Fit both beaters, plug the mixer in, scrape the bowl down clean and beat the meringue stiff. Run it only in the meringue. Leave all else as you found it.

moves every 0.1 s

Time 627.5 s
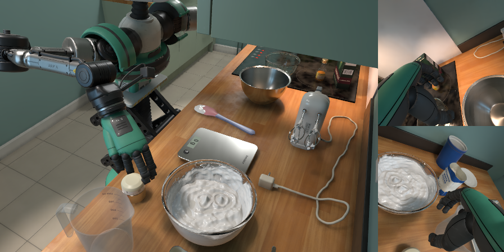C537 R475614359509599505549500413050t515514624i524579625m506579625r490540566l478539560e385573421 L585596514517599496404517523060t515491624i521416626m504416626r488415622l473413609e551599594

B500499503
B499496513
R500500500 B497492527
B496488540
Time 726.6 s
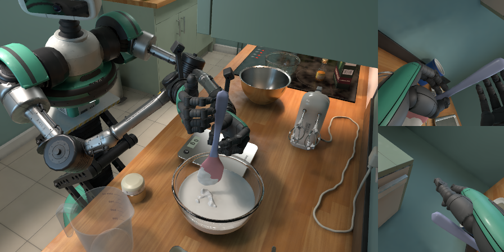C537 R516574360582481446443480420000t565596580i523580605m505584611r487578606l468568591e421628383 L515600363440489421421495561011t516467624i524441625m506440625r490457556l478458551e503619497

R492510501501495522500 L505461504504498500500
R501509495501493525500 L518470512510494501500
R506509493502493526500 L530485521516491503500
R508507492502494527500 L539495529520488504500
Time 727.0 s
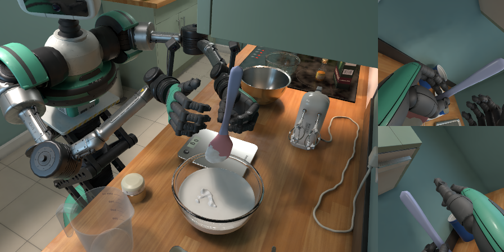C537 R515579359588512454460466415000t565596580i523580605m505584611r487578606l468568591e416628379 L521589367446499416417486553011t516467624i524441625m506440625r490457556l478458551e507591503

R509507492501493527500e499484491 L541503532522487504500e490437518
R509508491501493527500e501482491 L540505535522487503500e487451515
R509509491502493527500e504481495 L536507538522487503500e486460513
R509509491502494527500e507480498 L530506541521488503500
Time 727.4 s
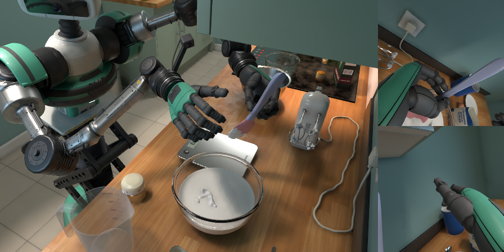C537 R519585355580548464485457411000t565596580i523580605m505584611r487578606l468568591e417621376 L540592382463525411410468528011t516466624i524441625m506440625r490457556l478458551e502568511

R509507492501494527500 L525505544521489503500e491479517
R510508493501493527500 L520507546520489503500e497491520
R511508492502493527500 L518507547519489503500e500497521
R511509492502494527500 L515508548518490503500e500498521
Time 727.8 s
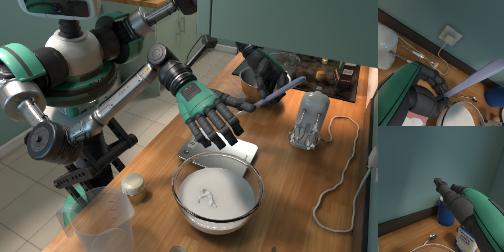C537 R523590352557577473512459410000t565596580i523580605m505584611r487578606l468568591e422610377 L551596402477549416408460502011t516466624i524441625m506440625r490457556l478458551e500563520

R511509492501494527500 L511510548518491503500e500500521
R511509491501493526500 L506511549518491503500e500501521
R511509491501493526500 L503511549517491503500e499501521
R509508493501495523500 L500514548517492503500e499504521
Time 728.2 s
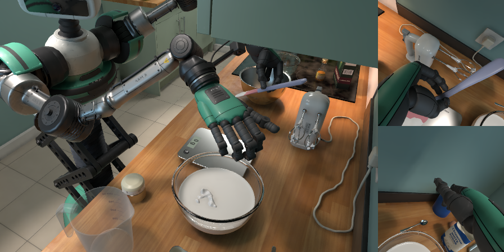C537 R526595349525595480536472411000t565596580i523580605m505584611r487578606l468568591e430597384 L555601425486568428412459478011t516466624i524441625m506440625r490457556l478458551e500562530

R507506495500496517500 L497518547517492503500e499505520
R504503497500498509500 L492521546516492503500e499507522
L488523543515492503500e500509521
R500500499499500500500 L484527539515493503500e500508516
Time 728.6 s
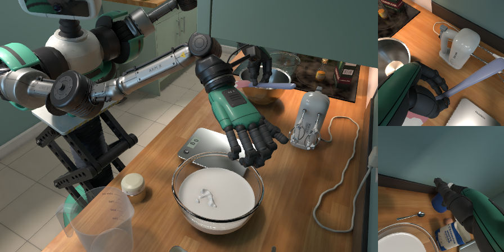C537 R528597348509598482544480412000t565596580i523580605m505584611r487578606l468568591e435588392 L554610446492582444418463457011t516466624i524441625m506440625r490457556l478458551e499565540

R500500499 L480532534515493502500e501511515
L476536528514493502500e503512509
L474539522513494503500e504512505
L471543516512495503500e506514500
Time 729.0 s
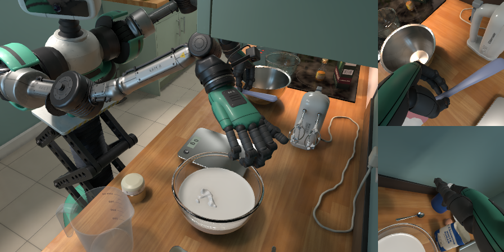C537 R528597347509598481544479413000t565596580i523580605m505584611r487578606l468568591e435588392 L545625459495592460424471441011t516466624i524441625m506441625r490457556l478458551e500570545

L470542511511495502500
L474536508509495502500
L480528506507496502500
L488516504505498501500
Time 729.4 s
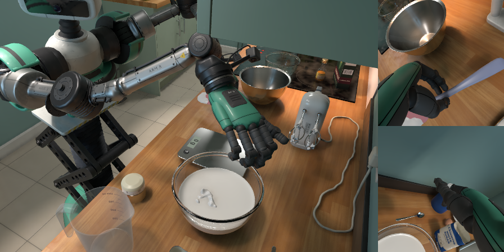C537 R528597347510598481544479413000t565596580i523580605m505584611r487578606l468568591e435589392 L534641464495596473430477433011t516466624i524441625m506441625r490457556l478458551e502574543

L496505502
hold
hold
hold
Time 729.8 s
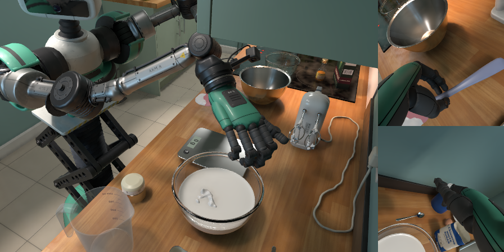C537 R528597347510598481544479413000t565596580i523580605m505584611r487578606l468568591e435589392 L533643465495597475430479432011t516466624i524441625m506441625r490457556l478458551e502574542

hold
L499499499
hold
hold
